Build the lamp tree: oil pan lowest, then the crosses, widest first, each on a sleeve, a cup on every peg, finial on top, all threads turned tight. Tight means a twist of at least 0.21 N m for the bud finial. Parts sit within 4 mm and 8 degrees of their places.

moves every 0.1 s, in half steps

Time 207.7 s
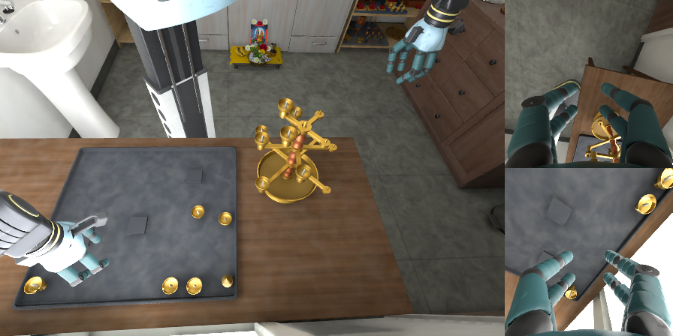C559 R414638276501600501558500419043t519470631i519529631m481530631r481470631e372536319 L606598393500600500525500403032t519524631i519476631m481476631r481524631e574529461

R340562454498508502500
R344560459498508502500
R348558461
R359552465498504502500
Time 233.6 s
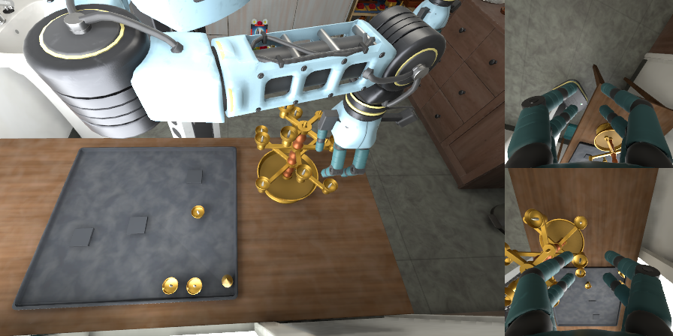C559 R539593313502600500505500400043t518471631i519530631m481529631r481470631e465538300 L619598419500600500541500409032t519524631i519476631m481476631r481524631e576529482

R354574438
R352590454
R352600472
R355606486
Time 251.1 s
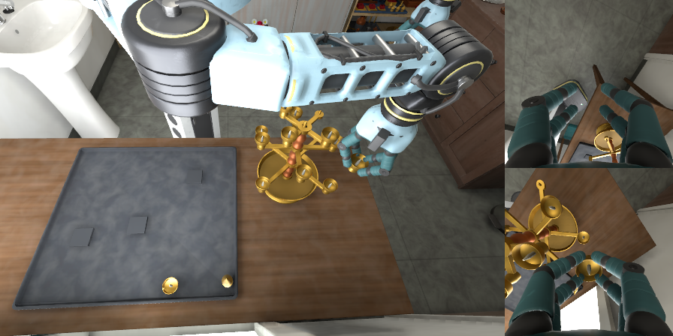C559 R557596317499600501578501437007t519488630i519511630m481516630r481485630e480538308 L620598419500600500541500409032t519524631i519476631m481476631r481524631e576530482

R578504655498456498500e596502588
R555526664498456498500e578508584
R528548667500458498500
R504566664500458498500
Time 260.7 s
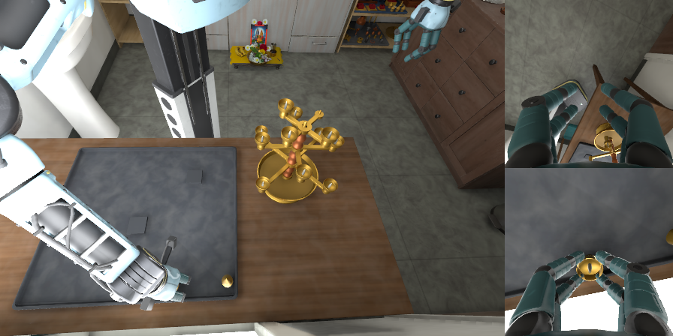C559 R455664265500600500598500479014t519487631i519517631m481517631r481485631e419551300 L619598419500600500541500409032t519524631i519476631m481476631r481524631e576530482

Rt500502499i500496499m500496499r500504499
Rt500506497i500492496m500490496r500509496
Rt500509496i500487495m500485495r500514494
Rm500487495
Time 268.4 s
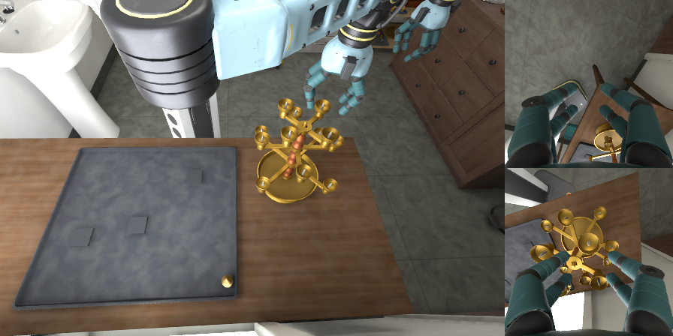C559 R543586348499600500598501479052t519465631i519534631m481534631r481466631e478534307 L620598419500600500541500409032t519524631i519476631m481476631r481524631e576529482

R452482367494464501500
R443496356492454501500
R437512355490450501500
R432538361490446501500
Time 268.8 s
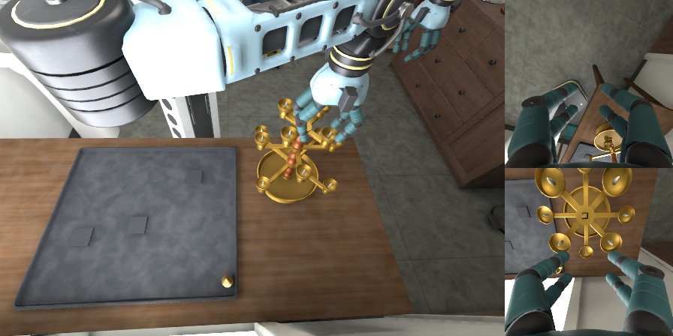C559 R534585324500600496600500505052t519465631i519534631m481534631r481466631e464533299 L620598419500600500541500409032t519524631i519476631m481476631r481524631e576529482

R427560368488444499500e398516474
R424584380488442499500e394518479
R421598388488442497500
R422610396488442497500
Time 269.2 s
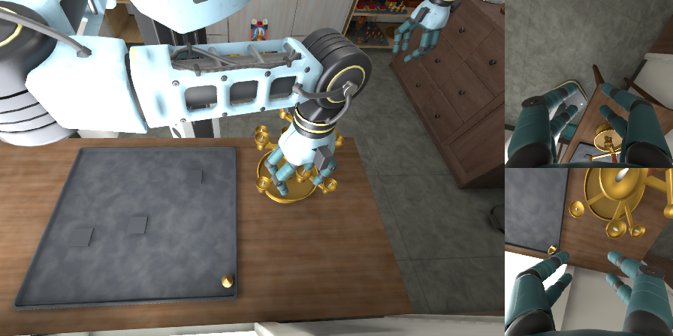C559 R523599304504599491593500536052t519465631i519534631m481534631r481466631e447536295 L619598419500600500541500409032t519524631i519476631m481476631r481524631e576530482

R421614402490442497500
R423618406491442495500
R425618408491442495500
R425618408491442493500
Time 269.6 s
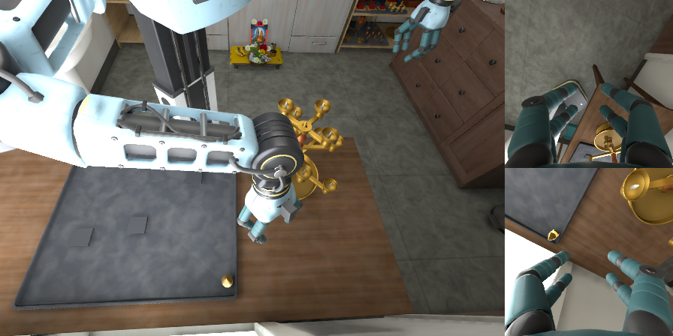C559 R511617289510599489577500564052t519465631i519534631m481534631r481466631e433541296 L619598419500600500541500409032t519524631i519476631m481476631r481524631e576530482

R426616410491444493500e452518510
R428616413493446493500e465516510
R433614417493450491500
R439610424495460493500
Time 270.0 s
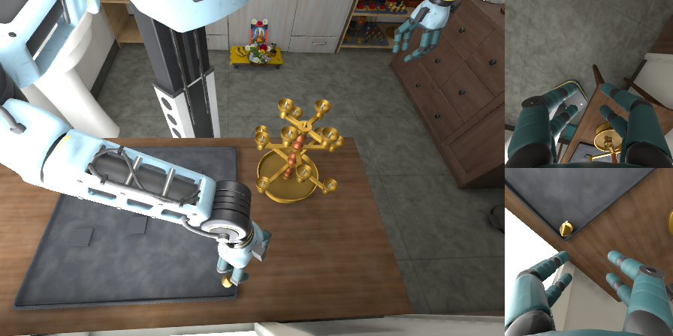C559 R501636275517598490555499584052t519465631i519534631m481534631r481466631e427544297 L619598419500600500541500409032t519524631i519476631m481476631r481524631e576529482

R446604433495470493500
R458588449495482495500
R470570464496490498500
R484544482
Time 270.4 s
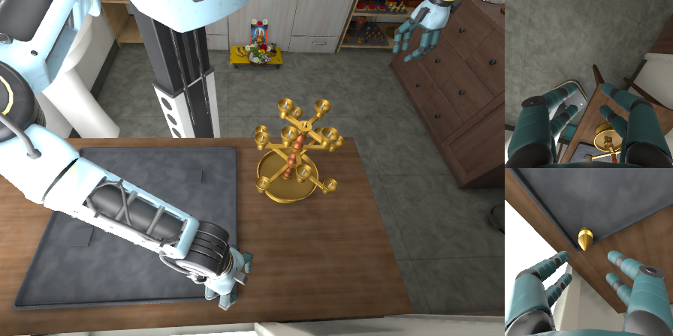C559 R494650267520598490545499589052t519465631i519534631m481534631r481466631e428549298 L619598419500600500541500409032t519524631i519476631m481476631r481524631e576529482

hold
hold
hold
hold
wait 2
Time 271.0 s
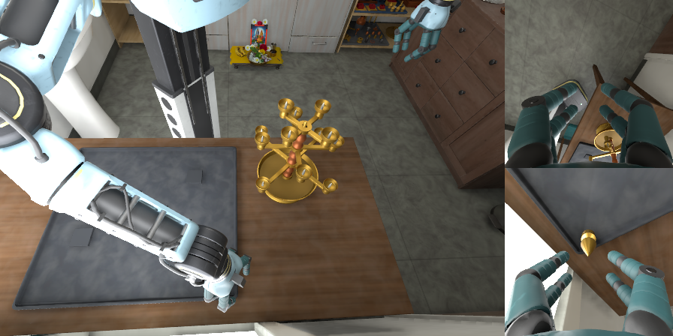C559 R494652266520597490545500589052t519465631i519534631m481534631r481466631e429550298 L619598419500600500541500409032t519524631i519476631m481476631r481524631e576529482

hold
R502498502
hold
hold
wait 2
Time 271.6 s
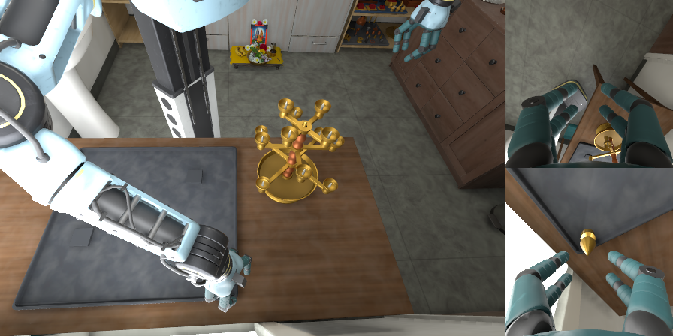C559 R494652266520597490545500589052t519465631i519534631m481534631r481466631e429550298 L619598419500600500541500409032t519524631i519476631m481476631r481524631e576529482

R498522502t500512500i500488500m500488500r500512500
R498542502
R498552502t500512500i500488500m500488500r500512500
R500550502t500512500i500488500m500488500r500512500
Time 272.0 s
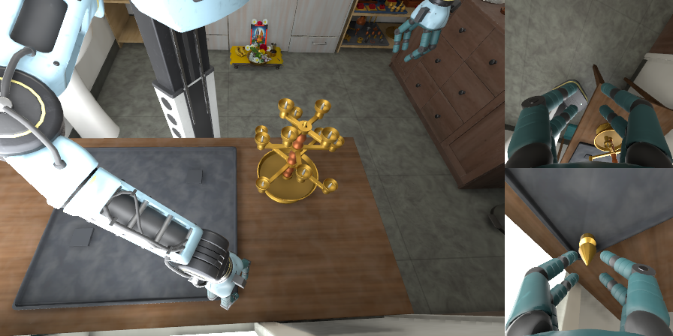C559 R494658266520597490545500589027t519479631i519522631m481522631r481478631e431553299 L619598419500600500541500409032t519524631i519476631m481476631r481524631e576529482

R498540502t500503499i500496499m500496499r500504499
R498530502t500511495i500482493m500482493r500518493
R498520502t500521489i500467482m500469483r500531482
Rt500521490i500469483m500471483r500530483
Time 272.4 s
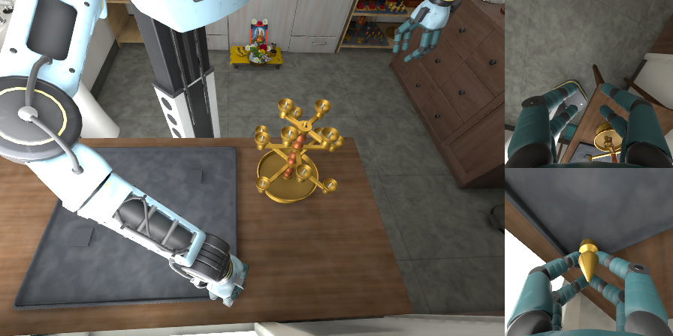C559 R494663266520597490545500589014t519485628i519515629m481505625r481495625e434557299 L619598419500600500541500409032t519524631i519476631m481476631r481524631e576529482

Rt500514495i500478490m500488494r500512494
R498502502t500513496i500479491m500489495r500511495
Rt500516494i500475488m500485492r500515492
Rt500519492i500471485m500481489r500519489
Rt500522490i500467481m500478486r500523486
Rt500524488i500464477m500474482r500526482
Rt500525486i500463475m500473480r500527480
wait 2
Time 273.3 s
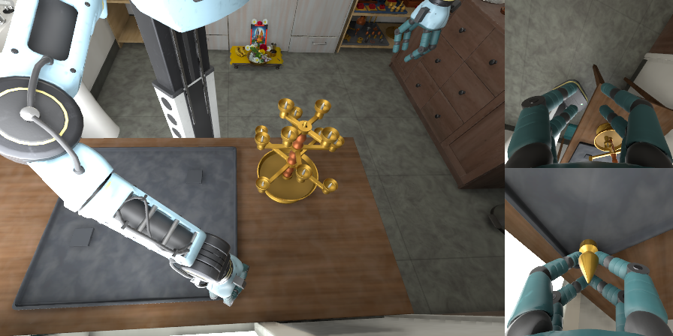C559 R494663266520597490545500589012t519486628i519514629m481505626r481496626e434557299 L619598419500600500541500409032t519524631i519476631m481476631r481524631e576529482

R498494502 L483500490t500501500i500499500m500499500r500501500
R498488502 L466500478500500502500
R498474502t500523489i500466478m500476483r500524483 L443504459497496508500
R500458502t500517492i500472485m500483489r500517489 L422506442492492515500
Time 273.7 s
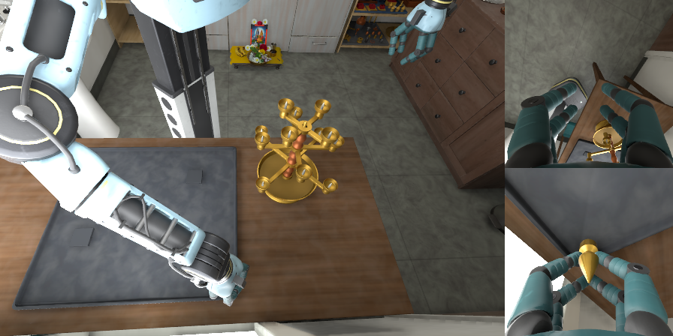C559 R494661266520597490545500589013t519486629i519514629m481505626r481496626e433556299 L614599415498600499542500409034t519525631i519475631m481475631r481525631e577529481

R501438506500498500500t500512496i500481491m500490495r500509495e481464490 L402508426485486526500
R506422515500492500500t500510497i500483493m500493497r500507497 L386510414479480538500
R518402532500476500500t500513495i500479490m500489494r500511494 L376514406474476545500
R526386550500460500500t500517493i500475487m500484491r500516491 L371514404470474549500
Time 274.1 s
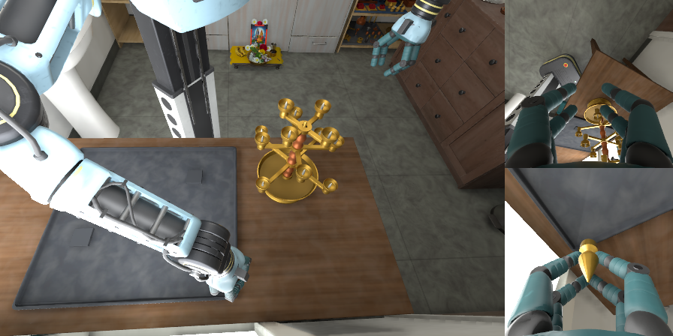C559 R496648269521597491539500592014t519485629i519515629m481506626r481495626e429549298 L596601400480597488551500414034t519525631i519475631m481475631r481525631e578531478

R536378565500440500500t500520491i500471484m500480488r500519488 L369514401466472550500e506524481
R541380574502426500500t500522489i500467480m500477485r500523484 L369512403464472548500
R545384580502418500500t500524487i500464476m500474481r500526481 L369510401464472548500
R548388584502414500500t500525486i500462474m500473480r500527479 L371510402462474546500
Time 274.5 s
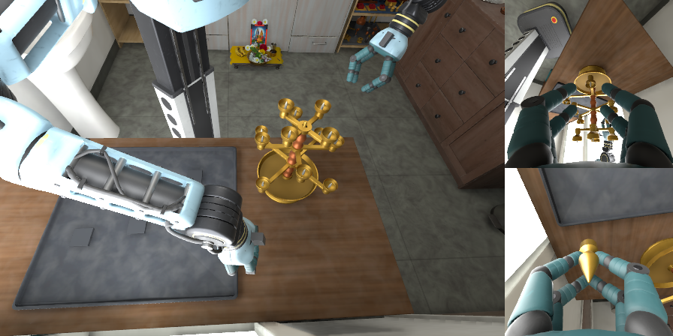C559 R502630280523597499501500600012t519486629i519514629m481505626r481495626e423543298 L575603384459585466563500423034t519525631i519475631m481475631r481525631e578535475

R550390587500412500500t500526486i500461473m500472479r500529479 L384512407467476538500
R550392589500412500500 L397514419472480531500
R549392591502412500500 L417516434479486520500
R549392591502412500500e542476489 L440516450
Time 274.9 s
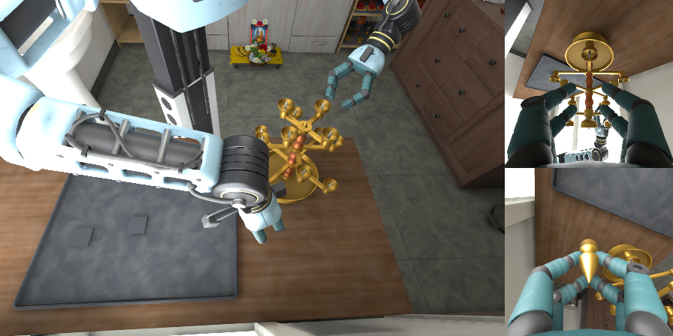C559 R510613294520597509456501590012t519486629i519514629m481505626r481496627e425540297 L559605370451572451571500429034t519525631i519475631m481475631r481525631e579541471

R549392591502412500500 L461512469
R551390593502410500500
R549392595500410502500
R549394597500410500500
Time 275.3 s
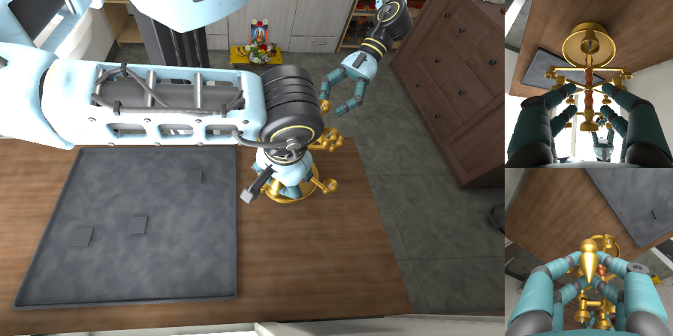C559 R518596308513598518419500558012t519486629i519514629m481505626r481496627e433536295 L555606367451571449571500430034t519525631i519475631m481475631r481525631e579543468

R548400605500410500500
R547410612502412500500e598472502 Le500502500
R546428622502412500500e606476509
R545446630500416500500e615478518
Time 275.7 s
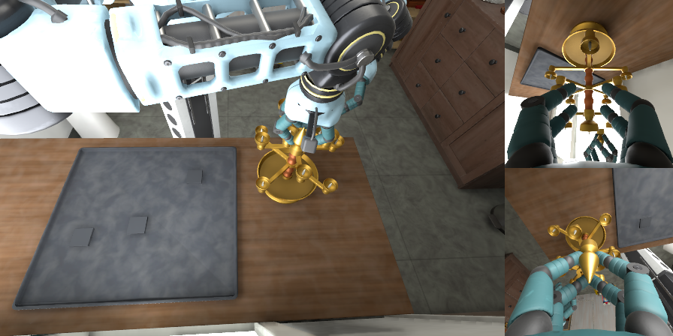C559 R525584323505597522402500520012t519486629i519514629m481505626r481496627e447532295 L555606367451571449572499430034t519525631i519475631m481475631r481525631e579543468

R542468632500428500500e610486523
R537486625500446500500e598492526
R528506602502466500500e579502526
R517518575502482500500e552510518
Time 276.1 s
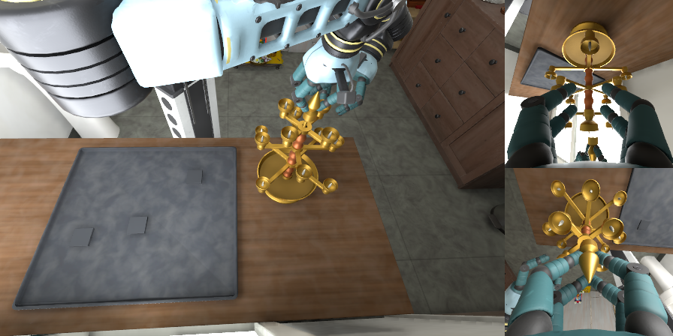C559 R531581343497598522401500486012t519486629i519514629m481505626r481496627e463530299 L556606367451571449572499430034t519525631i519475631m481475631r481525631e579543468

R507518543e531510512
R502510520e513504506
Le501498494
hold
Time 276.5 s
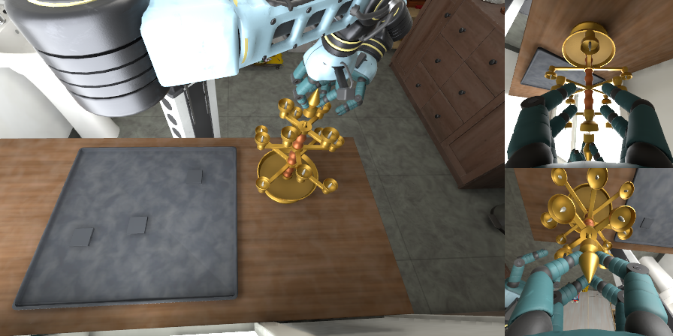C559 R533583348496597522402500482012t519486629i519514629m481505626r481496627e467531300 L555606367451571449572499430034t519525631i519475631m481475631r481525631e579543468

R498498502
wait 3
R496498500
hold
hold
R496498500
hold
hold
R496504502498500500500 L491498495
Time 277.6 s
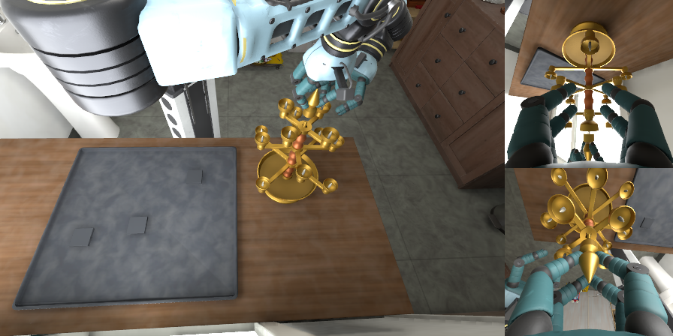C559 R532583348496597522402500482012t519486629i519514629m481505626r481496627e467530300 L556606367451571449572499430034t519525631i519475631m481475631r481525631e579542468

R496508500 L484498486
R498512500 L475500477
R498512500498500502500 L469500472
R498512500 L467500470
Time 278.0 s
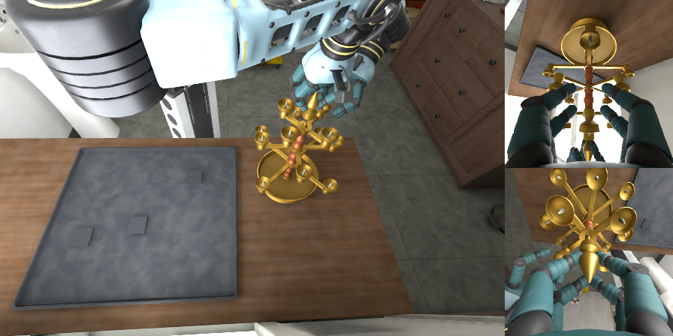C559 R532585348495598522402499482012t519486629i519514629m481505626r481496627e467531300 L553606364451571449571499430034t519525631i519475631m481475631r481525631e580543465

R496514502498500500500 L469498472
R496514502 L473498477
R498514502 L476498479
R498512502 L480500483500500500500
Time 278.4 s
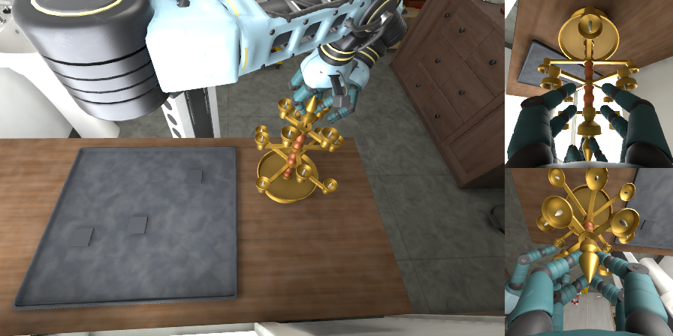C559 R532587348495598521402499482012t519486629i519514629m481505626r481496627e467532300 L549606360451571449572499430034t519525631i519475631m481475631r481525631e580543461

R498512502 L485500488
hold
L494498497
hold
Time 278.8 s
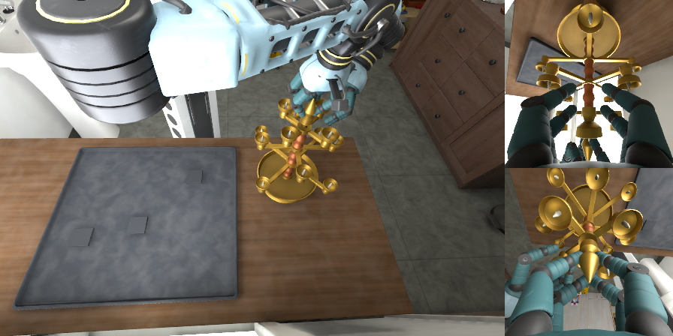C559 R532589348495598521402499482012t519486629i519514629m481505626r481496627e467533300 L547606358451571449571500430034t519525631i519475631m481475631r481525631e580543459

hold
R498500502
R498504502
R498508502
R498510500
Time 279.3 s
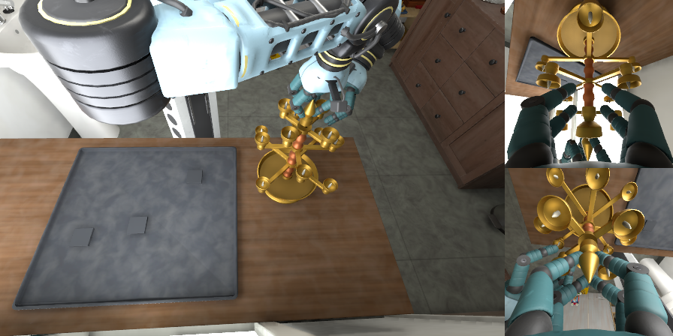C559 R532590348495598521402499482012t519486629i519514629m481505626r481496627e467533300 L547606358451571449572500430034t519525631i519475631m481475631r481525631e580543459

R498512500
R498512502
R496512502
R496510502i501461472r500528478
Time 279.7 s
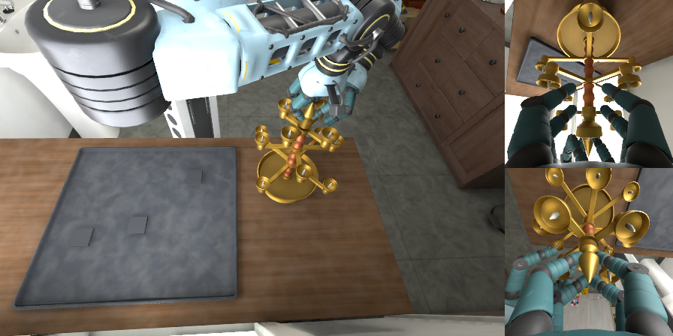C559 R532592348496598521402499482012t519486629i519514629m481505626r481496627e467534300 L547606358451571449572500430034t519525631i519475631m481475631r481525631e580543459

R498498502
hold
hold
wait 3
R496498500 Lm500503500r500497500
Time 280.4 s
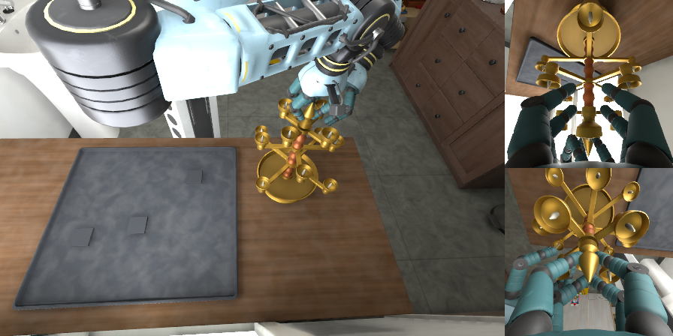C559 R532592348496598521402499482012t519486629i519514629m481505626r481496627e467534301 L547606358451571449571500430034t519525631i519475631m481475631r481525631e580543459

Lm500510500r500490500
Lr500490500
Lm500510500r500489500
Lm500511499r500489499
Lm500511499r500488498
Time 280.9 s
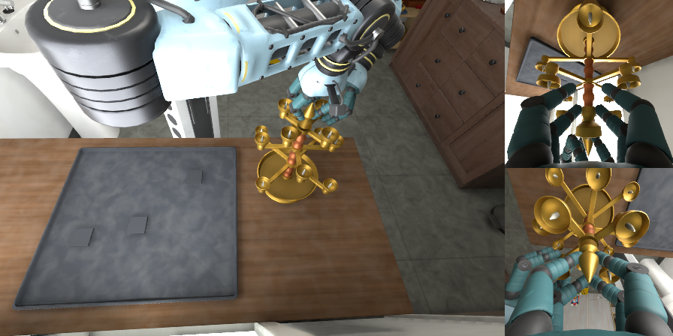C559 R532592348495598521402499482012t519486629i519514629m481505626r481496627e467534300 L547606358451571449572500430034t519525631i519475631m481483632r481517632e580543459

Lm500513498r500487497
Lm500513497r500487496
hold
hold
R498498500500510500500
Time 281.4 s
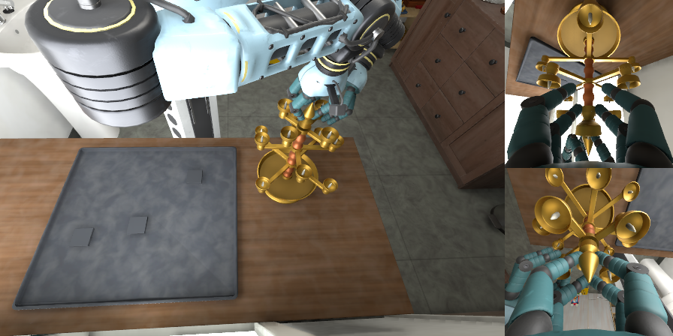C559 R532592348495598521402499482012t519486629i519514629m481505626r481496627e467534300 L547606358451571449571500430034t519525631i519475631m481483633r481516633e580543459

R500498500500526500500
R504498500500554500500
R506498499500580500500
R510498497500608500500e479496491
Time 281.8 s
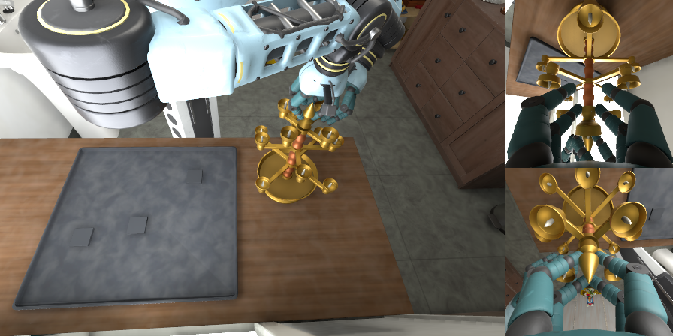C559 R534592348500598521400499506012t519486629i519514629m481505626r481496627e466535300 L547606358451571449571500430034t519525631i519475631m481483633r481516633e580543459

R511498495500626500500e479490491
R511498491500640500500e485486494
R510498487500644500500
R508498485500646498500
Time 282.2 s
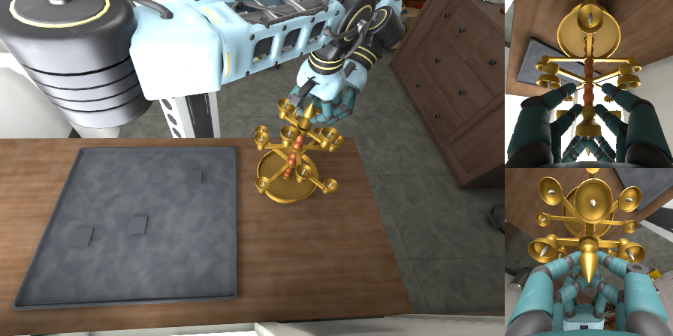C559 R536592347514598515429499571012t519486629i519514629m481505626r481496627e463533299 L547606358451571449571500430034t519525631i519475631m481483633r481516633e580543459

R504498484500648498500
R500498482500648498500
R496498481500648498500e517490506
R492498483500648500500
